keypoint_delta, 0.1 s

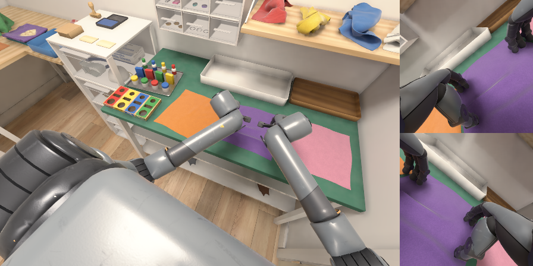R 305 594 400, 0 100 2, 40 -2 92, 63, tips 16 7 124, 27 87 125, 6 86 125, -16 87 121. L 136 594 478, 1 100 2, -41 2 -91, 64, tips 16 -6 124, 27 -87 125, 6 -87 124, -16 -87 121. Base. Camera 611, 0 83 56, 100 0 0

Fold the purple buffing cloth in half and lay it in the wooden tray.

R500506500502500504498501496t500500500i500500500m500500500r500500500 L500506500500499500500499500t500500500i500500500m500499500r500500500 B500500500
